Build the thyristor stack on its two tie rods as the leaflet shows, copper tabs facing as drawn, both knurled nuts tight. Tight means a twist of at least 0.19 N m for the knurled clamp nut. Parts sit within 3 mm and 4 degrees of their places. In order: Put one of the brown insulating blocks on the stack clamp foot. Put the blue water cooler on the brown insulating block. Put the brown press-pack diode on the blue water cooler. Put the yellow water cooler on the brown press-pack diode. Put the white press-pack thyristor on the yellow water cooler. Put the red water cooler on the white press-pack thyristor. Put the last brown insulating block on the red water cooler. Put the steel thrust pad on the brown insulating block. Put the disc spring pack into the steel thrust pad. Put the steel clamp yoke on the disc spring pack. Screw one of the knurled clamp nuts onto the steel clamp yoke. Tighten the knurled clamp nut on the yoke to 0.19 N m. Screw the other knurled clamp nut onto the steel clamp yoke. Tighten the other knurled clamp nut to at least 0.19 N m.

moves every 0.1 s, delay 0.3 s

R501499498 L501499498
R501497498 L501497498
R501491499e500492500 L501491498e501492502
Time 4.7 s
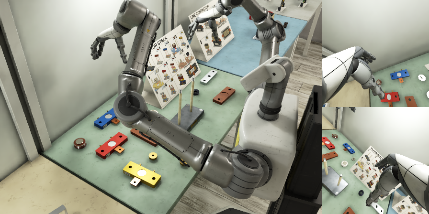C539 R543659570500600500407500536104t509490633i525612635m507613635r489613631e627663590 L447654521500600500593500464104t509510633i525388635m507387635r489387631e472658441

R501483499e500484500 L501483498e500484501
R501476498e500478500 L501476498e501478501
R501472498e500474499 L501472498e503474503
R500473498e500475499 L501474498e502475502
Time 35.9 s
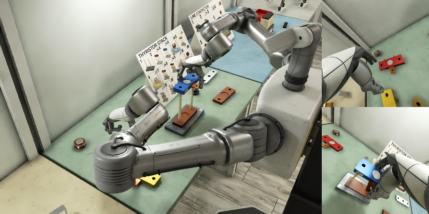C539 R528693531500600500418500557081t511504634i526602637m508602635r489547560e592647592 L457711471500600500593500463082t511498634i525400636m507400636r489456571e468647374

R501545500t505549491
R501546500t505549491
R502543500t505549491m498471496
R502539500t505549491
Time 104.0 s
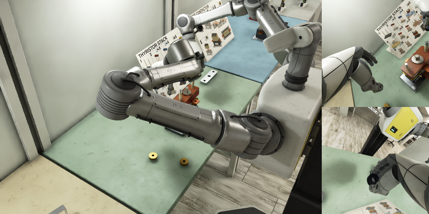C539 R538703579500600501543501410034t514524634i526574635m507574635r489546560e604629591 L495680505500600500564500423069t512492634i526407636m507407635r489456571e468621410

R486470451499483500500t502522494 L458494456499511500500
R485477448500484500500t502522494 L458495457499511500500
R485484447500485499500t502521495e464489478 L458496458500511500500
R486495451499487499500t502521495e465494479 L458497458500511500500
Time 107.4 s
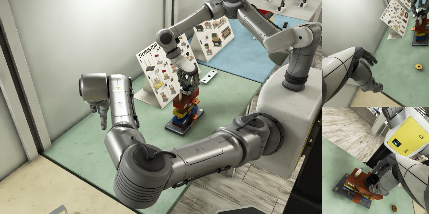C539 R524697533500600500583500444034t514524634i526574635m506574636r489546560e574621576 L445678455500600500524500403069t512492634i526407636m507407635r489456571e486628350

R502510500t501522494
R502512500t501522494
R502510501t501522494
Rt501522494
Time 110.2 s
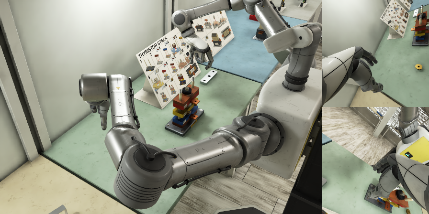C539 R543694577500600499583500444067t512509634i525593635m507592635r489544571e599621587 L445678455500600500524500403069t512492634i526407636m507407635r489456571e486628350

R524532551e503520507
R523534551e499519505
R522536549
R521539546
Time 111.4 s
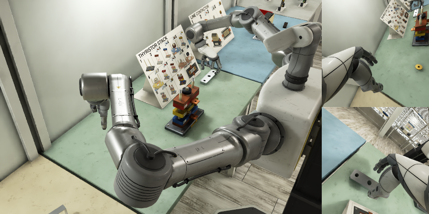C539 R565734627500600500583499444067t512509634i525593635m507592635r489544571e604648595 L445678456500600500524500403069t512492634i526407636m507407635r489456571e486628350

hold
R501501499t500503500i500497500m500497500
R501505499t501505500i500495500m500495500
R501512499m500495500
R501519499t501504500i500495500m500495500
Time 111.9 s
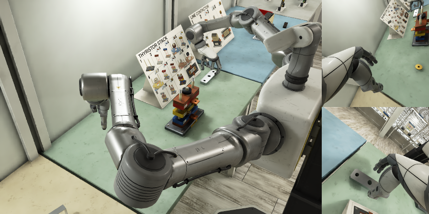C539 R565734627500600500583500444067t512509634i525593635m507592635r489544571e603648595 L446678456500600500524500403069t512492634i526407636m507407635r489456571e486628350

R501520499t501504500i500495500m500495500
R500515499t501504500i500495500m500495500
R501508499t501504500i500495500m500495500
Rt501504500i500495500m500495500
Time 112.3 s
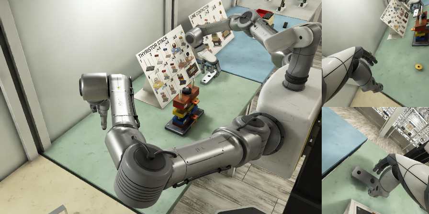C539 R565741627501600500583500444056t513514634i525587635m507586636r489544571e602652595 L445678456500600500524500403069t512492634i526407636m507407635r489456571e486628350

Rt501504500i500495500m500495500
R501499499t501504500i500495500m500495500
Rt501504500i500495500m500495500
Rt501504500i500495500m500495500
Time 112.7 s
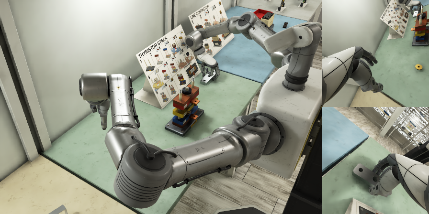C539 R565744627500600500583500444045t513519634i525580635m507580636r489544571e601655595 L446678456500600500524500403069t512492634i526407636m507407635r489456571e486628350

Rt501504500i501500500m500500499
Rt500506499i500496499m500496498
Rt502523494i499488497m500488495r500500498
Rt504538486i497479494m499479492r500500497
Rt505543482i497476492m499477490r500500497
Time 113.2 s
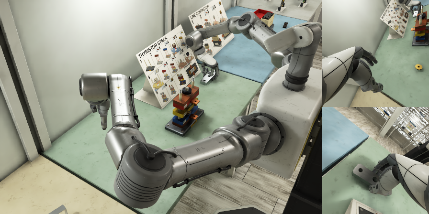C539 R565744626500600500583500444038t514523634i526577636m507577636r489544571e601655595 L446678456500600500524500403069t512492634i526407636m507407635r489456571e486628350

Rt505543482i497476492m499476491r500500497
Rt505543482r500500497
Rt505543482r500500497
Rt505543482r500500497
Rt505543482r500501497
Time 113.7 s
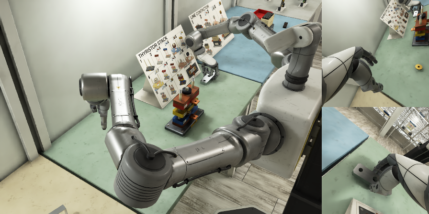C539 R565744627500600500583500444034t515526634i525575635m507575635r489544568e601655595 L445678456500600500524500403069t512492634i526407636m507407635r489456571e486628350

Rt505543482r500501497
R500499498t505543481r500501497
Rt505543481r500501498
Rt505543481
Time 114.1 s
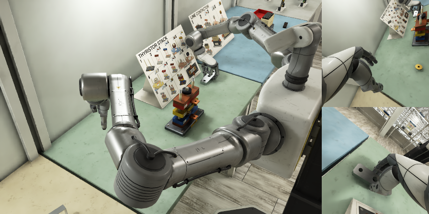C539 R565744627500600500583500444034t514526634i525575635m507575635r489544564e601655595 L445678456500600500524500403069t512492634i526407636m507407635r489456571e486628350

Rt505543482r500501499
Rt505543482
R501498499t505543482
R501494499t505543482
R501488498t504543482
R499478496500497500500t504543482
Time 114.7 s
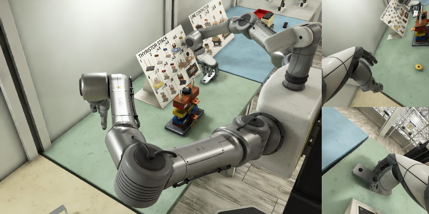C539 R564744626500600500583500444033t514526634i525575635m507575635r489546560e601655595 L446678456500600500524500403069t512492634i526407636m507407635r489456571e486628350

R498470492500494500500t504543482
R495464485500487500500t504543482
R491464477500479500500t504543482e500468495
R488467472500474500500t504543482e496467493
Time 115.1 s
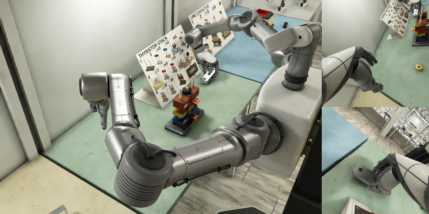C539 R564739626500600500585500447034t514526634i525575635m507575636r489546560e602652595 L446678456500600500524500403069t512492634i526407636m507407635r489456571e486628350

R487468469500472500500t504543482
R487469468500470500500t504543482
R487471467500470499500t504543482
R486472467499469499500t504543482
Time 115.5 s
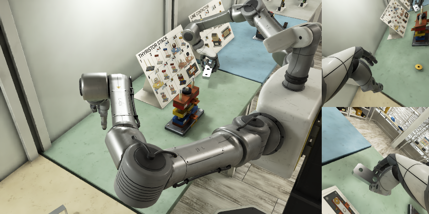C539 R560725616500600501597501477034t514526634i525575635m507575636r489546560e604638594 L445678456500600500524500403069t512492634i526407636m507407635r489456571e486628350

R486473467499469499500t504543482
R486473467500469500500t504543482
R487474467500469500500t504543482e493477489
R487474466499469500500t504543482e494479489
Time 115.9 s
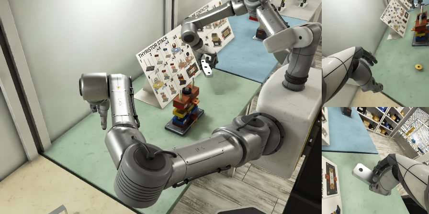C539 R554714602500600500597500524033t514526634i525575635m507575636r489546560e604626590 L445678456500600500524500403069t512492634i526407636m507407635r489456571e486628350

R487475466499469500500t504543482e494481489
R487476467499469500500t504543482e495482489
R486477467500469500500t504543482e496482489
R487477467500469500500t504543482e498484490
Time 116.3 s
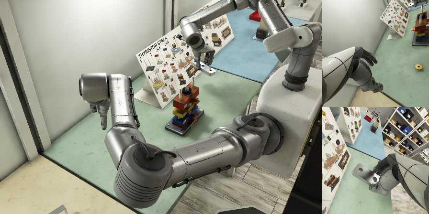C539 R547704587500600500575500566033t514526634i525575635m507575636r489546560e602616586 L445678456500600500524500403069t512492634i526407636m507407635r489456571e486628350

R487477466499469500500t504543482e500485491
R487478466499468500500t504543482e501485491
R487479467500468500500t504543482e501487492
R487479467500469500500t504543482e502489493
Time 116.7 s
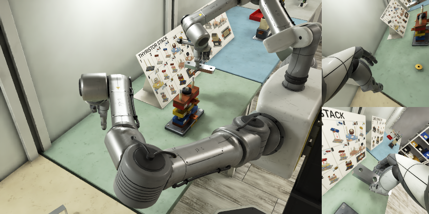C539 R541695573500600500535500594033t514526634i525575635m507575636r489546560e602608582 L445678456500600500524500403069t512492634i526407636m507407635r489456571e486628350

R487480467499468501500t504543482e504490493
R487481467499468501500t504543482
R487481467499468501500t504543482
R487483466499468500500t504543482m499476490
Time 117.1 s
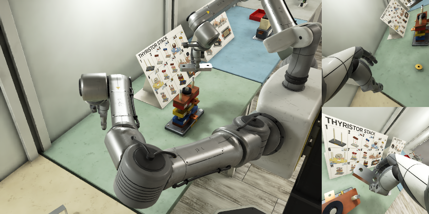C539 R534687558501600500487500599034t514526634i525575635m507575636r489546560e602602578 L445678455500600500524500403069t512492634i526407636m507407635r489456571e486628350

R487486467499468500500t504543482
R488490470499471501500t504543482e501501501
R490495476499475501500t504543482e500502501
R494504483499483501500t504543482
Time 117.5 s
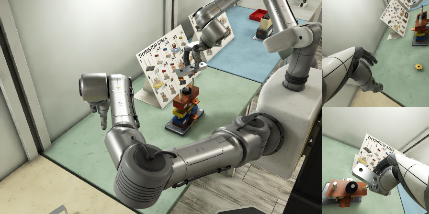C539 R528681543501600500441500581033t514526634i525575635m507575636r489546560e604599576 L445678455500600500524500403069t512492634i526407636m507407635r489456571e486628350

R497512490498491501500t504543482
R499514497498496500500t504543482
R501511500499499500500t504543482
R502505500t504543482
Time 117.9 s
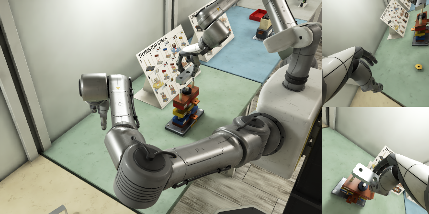C539 R524681533500600501418500558033t514525634i525575635m508575636r489546560e603599576 L445678455500600500524500403069t512492634i526407636m507407635r489456571e486628350

Rt504543482
Rt504543482
R502497500t504543482
Rt504543482
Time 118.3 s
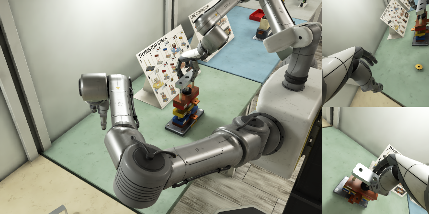C539 R523686533500600499417501556034t514526634i525575635m508575636r489546560e600602577 L445678456500600500524500403069t512492634i526407636m507407635r489456571e486628350

Rt504543482
Rt504543482
R502498501t504543482
Rt504543482
Rt504543482
Rt504543482
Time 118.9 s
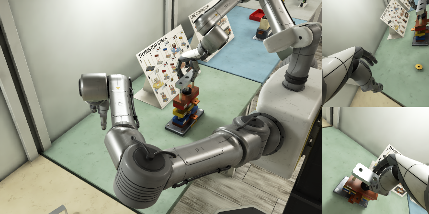C539 R523686533500600499417501556033t514526634i525575635m508575636r489546560e600602578 L445678455500600500524500403069t512492634i526407636m507407635r489456571e486628350

Rt504543482
Rt504543482
R502499500t504543482
R503502501t504543482
R503505501t504543482
R502505500t504543482
R501506499t504543482
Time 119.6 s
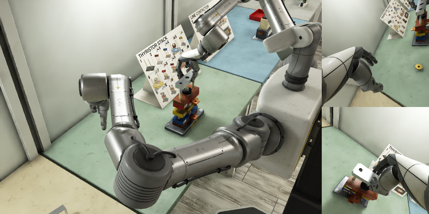C539 R524687533500600499417501556033t514526634i525575635m508575636r489546560e600602578 L445678455500600500524500403069t512492634i526407636m507407635r489456571e486628350

R501504500t504543482
R502500500t504543482
Rt504543481m498476489
Rt504543481 L502498500
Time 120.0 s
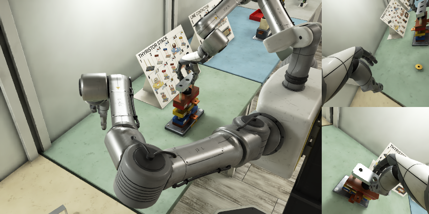C539 R524691533500600499417501556033t514526634i525575635m508575636r489546560e599604578 L445678455500600500524500403069t512492634i526407636m507407635r489456571e486628350

Rt504543482i498477493
R501499500t504543482
R501504500t504543482
R502509500t504543481
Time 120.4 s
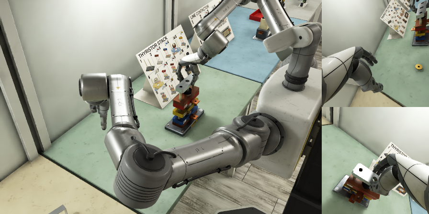C539 R524691533500600499417501556034t514526634i525575635m507575636r489546560e598604578 L445678455500600500524500403069t512492634i526407636m507407635r489456571e486628350

R502512500t504543481e491505499
R502511500t504543481e492505499
R502507500t504543481e494504499
R502502500t504543481
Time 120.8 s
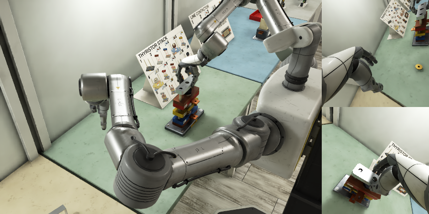C539 R524694533500600499417501556033t514525634i527575635m507575636r489546560e597606579 L445678455500600500524500403069t512492634i526407636m507407635r489456571e486628350

Rt504543482
Rt505544482
Rt505544482
Rt505544482
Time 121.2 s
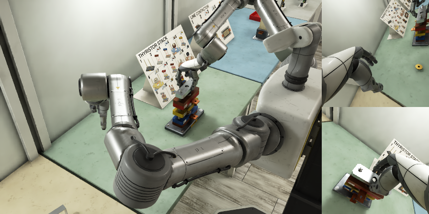C539 R524698533500600499417501556033t514525634i527575635m507575635r489546560e595607579 L445678455500600500524500403069t512492634i526407636m507407635r489456571e486628350

R502500500t502526492i498487496m499486495
R502499500t500502500i500499500m500498500
R502498500t500499500i500501500m500501500
hold
R502497500t500500499i500501500m500501500
R502492500
R501484500t500497500i500504500m500504500
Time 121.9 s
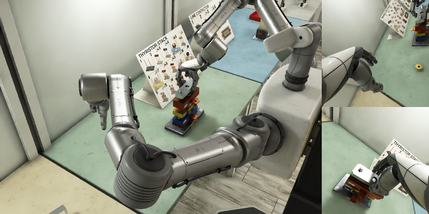C539 R524698533500600499417500556037t514523634i527576636m508576636r489546560e595607579 L445678455500600500524500403069t512492634i526407636m507407635r489456571e486628350

R500477499t499493500i499508499m500508499r500498505
R497476493500499500500t499492500i499510499m499510499r500497507
R491481484501497500500t499492500i499510500m499510500r500498508
R484490474500494500500t499494500r500499506
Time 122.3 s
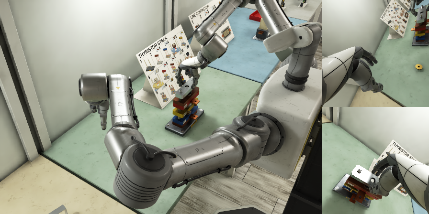C539 R524695533500600499417501556039t514522633i527578636m508578636r489546560e597605578 L445678455500600500524500403069t512492634i526407636m507407635r489456571e486628350

R478499463500492500500t499497500i500503500m500503500r500500504e465497481
R474507457500491501500e456500476
R472513454500490501500m500499500e452505474
R472518454499490500500r500500501e452511473
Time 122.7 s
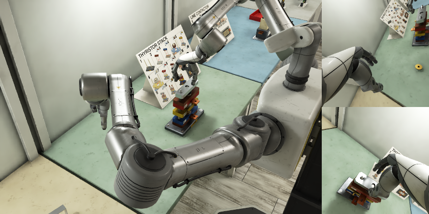C539 R520687527500600500415500552060t512513634i526590635m507590636r489543569e593602575 L445678455500600500524500403069t512492634i526407636m507407635r489456571e486628350

R473522455499490501500e454515473
R474525456499490501500
R474528457500490501500
R475532458500491501500
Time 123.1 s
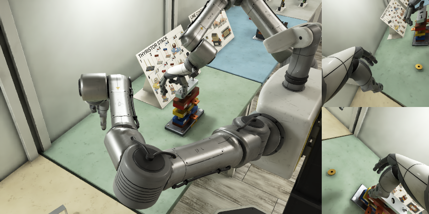C539 R507692507501600500408501539062t512512634i526590635m507590635r489543571e573603563 L445678455500600500524500403069t512492634i526407636m507407635r489456571e486628350

R477535461499491501500
R479539465499492502500
R482543471499494502500
R487543478499495501500
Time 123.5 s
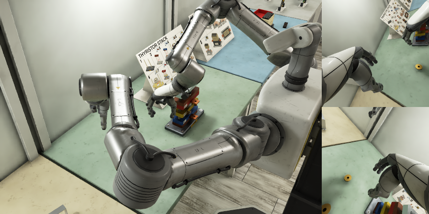C539 R495705488501600501403501526062t512512634i526590635m507589636r489543571e554612549 L445678455500600500524500403069t512492634i526407636m507407635r489456571e486628350

R493540487
R498532495500499502500e489523491
R501521499500499502500e494515496
R502512500e497509499
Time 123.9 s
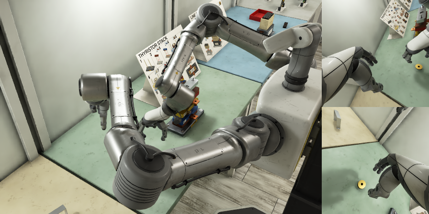C539 R487723474501600500401501516062t512512634i526590635m507589636r489543571e541626539 L445678455500600500524500403069t512492634i526407636m507407635r489456571e486628350

Re498505499
hold
hold
hold
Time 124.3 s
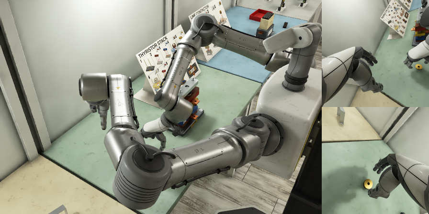C539 R486734473500600500401500514062t512512634i526590635m507589636r489543571e538633536 L445678455500600500524500403069t512492634i526407636m507407635r489456571e486628350

R503503501t501504501i500496501m500497500
R504509502t501505501i500494501m500495500
R504516501t501505500i500495500m500495500
R503521501t501504500i500495500m500495500
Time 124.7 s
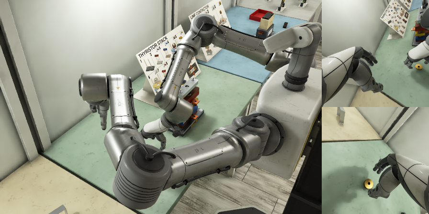C539 R486734473500600500401500514062t512512634i526590635m507589636r489543571e538634536 L445678455500600500524500403069t512492634i526407636m507407635r489456571e486628350

R502518501t501504500i500494500m500494500
R501511500t501504500m500495500
R501505500t501504500i500494500m500494500
Rt501504500i500493500m500494500
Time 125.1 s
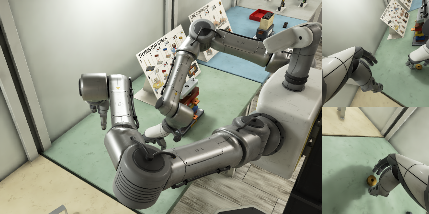C539 R487742473500600500401500514049t513518634i526583636m507583636r489543571e537639536 L445678455500600500524500403069t512492634i526407636m507407635r489456571e486628350

Rt501504500i500493500m500494500
Rt501504500i500493500m500494500
Rt501504500i500493500m500494500
Rt501504500i499499500m500494500
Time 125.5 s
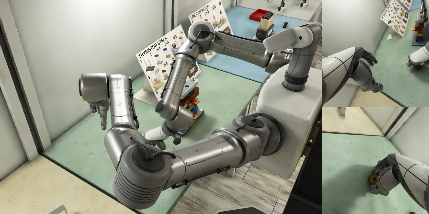C539 R487744473500600500401500514037t514523634i526575636m507576636r489543571e536641535 L445678455500600500524500403069t512492634i526407636m507407635r489456571e486628350

Rt500501499i499497499m500499499
Rt502518496i498490497m500493497r500500498
Rt503534489i498481494m499485493r500500497
Rt503534489r500500497
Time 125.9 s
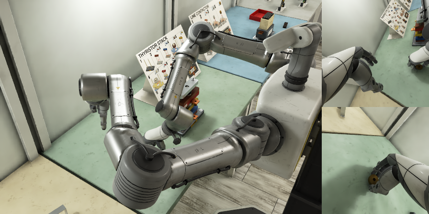C539 R487744473500600500401500514030t514524635i526571636m507570636r489543571e536641535 L445678455500600500524500403069t512492634i526407636m507407635r489456571e486628350

Rt503534488i497481493m499484493r500500497
Rt503535487i496481493r500500497
Rt503535487i496480493m500483493r500500497
Rt504536487r500500497
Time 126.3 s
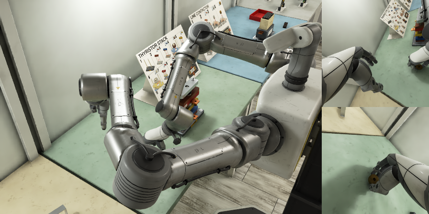C539 R487744473500600500401500514027t515527634i527570636m506569635r489543569e536641535 L445678455500600500524500403069t512492634i526407636m507407635r489456571e486628350

R502498500t504537485i497479492m500483492r500501497
R502494500t504538485i496478492m500482492r500501497
R501487500t504539484r500501497
R502475502500499500500t504539484m499481491
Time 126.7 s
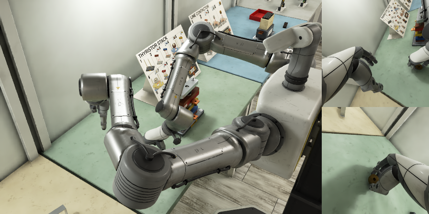C539 R487744473500600500401500514026t515527634i526570636m506569635r489543565e536641535 L445678455500600500524500403069t512492634i526407636m507407635r489456571e486628350

R503464504500498500500t504540483i496477491m499481491r500501498
R507455510500497500500t505544481i496475490m499479490
R512449517500496500500t505544481i496474490r500502499
R516447524499496499500t505544480
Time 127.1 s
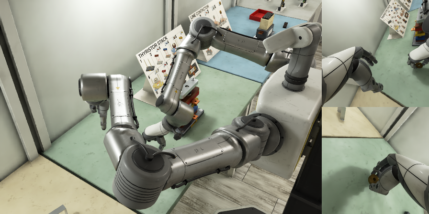C539 R487737474500600500401500513026t515527634i526570636m506569635r489545561e537637536 L445678455500600500524500403069t512492634i526407636m507407635r489456571e486628350

R519449530500496499500t505544480
R521453534500495499500t504544480
R523456536500495499500t504544480e545472535
R525458539500496500500t504544481e550475535
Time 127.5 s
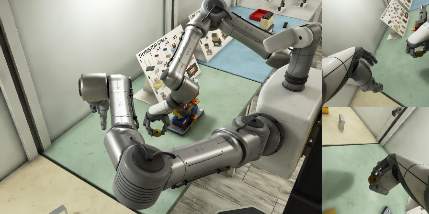C539 R492715482500600500400500508026t515528634i527569636m505569635r489547560e547621546 L445678455500600500524500403069t512492634i526407636m507407635r489456571e486628350

R526460541500497499500t504543481e553482536
R526463542500497499500t504544481e555489535
R526466543500497499500t504544480e557494533
R525472540t504544480e554499529
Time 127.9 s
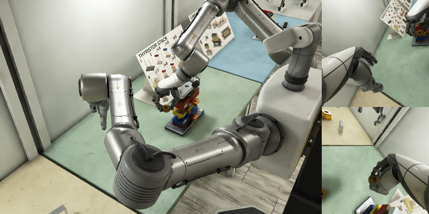C539 R502696498499600500400499501026t515528634i527569636m505569635r489547560e567607561 L445678455500600500524500403069t512492634i526407636m507407635r489456571e486628350

R522480535500498499500t504544480e545504523
R516493525t504544480e529507516
R510504515t503544480e514508510
R505510507t503544481e502507505
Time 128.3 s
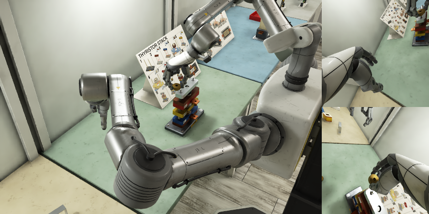C539 R512683516499600500400499498026t515528634i527569636m505569635r489547560e592604575 L445678456500600500524500403069t512492634i526407636m507407635r489456571e486628350

R502511502t503544481e497505503
R501507500t503544481e496503501
Rt503544480e498502501
Rt503544480
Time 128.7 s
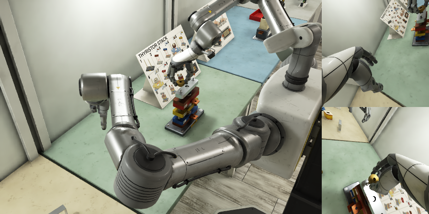C539 R515685521500600500400500497026t515528634i527569636m505569635r489547560e600606580 L445678455500600500524500403069t512492634i526407636m507407635r489456571e486628350

Rt503544480
Rt503544481
R503501501t503544481
R504503501t503544481
R503505501t502544480
